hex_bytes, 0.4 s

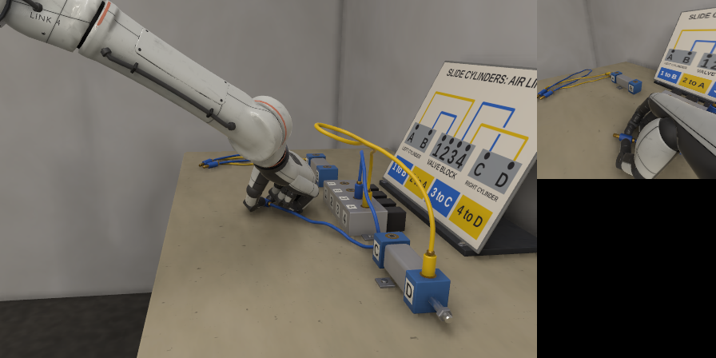R -7 333 928, -34 84 43, 78 0 62, 0, tips 25 51 154, 26 80 156, 9 63 90, -14 59 80, -31 59 73. Base. Camera 332, 0 28 96, 100 0 0

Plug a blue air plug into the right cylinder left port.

87E7FB6C97E87747EDFFF7FA7FD80680080080080080080080380C7FC800800800800800800
